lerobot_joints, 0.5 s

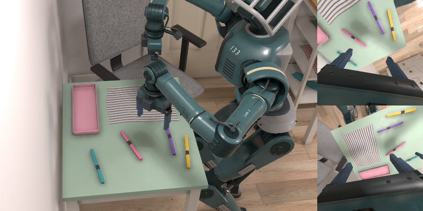R joints 116 6 -89 80 -64 98 -103, 414 43 269, 0 0 -100, 0 100 0, 110. L joints 99 58 -80 108 -79 106 -77, 421 267 196, -1 1 -100, -78 62 1, 99. Torso joints 296. Base. Camera 533 1356 1290, -8 -72 -68, -100 6 6
{"right_j1.pos": 116.5, "right_j2.pos": 5.9, "right_j3.pos": -89.1, "right_j4.pos": 80.5, "right_j5.pos": -64.5, "right_j6.pos": 97.6, "right_j7.pos": -103.5, "right_grip.pos": 100, "left_j1.pos": 99.1, "left_j2.pos": 57.7, "left_j3.pos": -80.2, "left_j4.pos": 107.6, "left_j5.pos": -79.4, "left_j6.pos": 105.8, "left_j7.pos": -76.9, "left_grip.pos": 90, "t1.pos": 295.5, "forward.pos": 0.0, "left.pos": 0.0, "turn_left.pos": 0.0}

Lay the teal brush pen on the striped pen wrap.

{"right_j1.pos": 116.5, "right_j2.pos": 5.9, "right_j3.pos": -89.1, "right_j4.pos": 80.5, "right_j5.pos": -64.5, "right_j6.pos": 97.6, "right_j7.pos": -103.5, "right_grip.pos": 100, "left_j1.pos": 93.2, "left_j2.pos": 52.2, "left_j3.pos": -83.8, "left_j4.pos": 92.5, "left_j5.pos": -87.8, "left_j6.pos": 99.3, "left_j7.pos": -67.4, "left_grip.pos": 33, "t1.pos": 295.5, "forward.pos": 0.0, "left.pos": 0.0, "turn_left.pos": 0.0}
